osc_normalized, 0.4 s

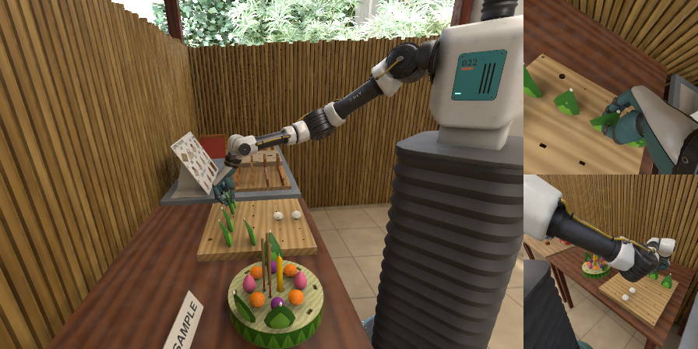R 389 -637 71, -9 30 -95, 74 -62 -27, 9, tips 15 34 125, 24 56 126, 7 58 126, -10 40 60, -21 40 55. Base. Camera 888 131 493, -62 -71 -33, -74 67 -4

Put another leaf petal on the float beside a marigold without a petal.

[-0.051, 0.343, 0.151, 0.017, 0.048, 0.147, 1.00, 0.000, 0.000, 0.000, 0.000, 0.000, 0.000, 0.000, 0.000, 0.000, 0.000, 0.003, -0.009, -0.003, 0.004, -0.009, 0.000, 0.000, 0.000]
